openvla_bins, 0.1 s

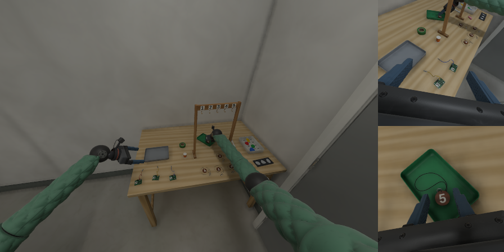R 195 131 1243, -17 30 94, 96 -16 23, 47. L -312 182 791, 67 20 71, 56 49 -67, 110. Camera 1626, 0 -82 -57

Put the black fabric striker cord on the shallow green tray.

130 120 114 128 128 128 110 128 128 128 128 128 128 255
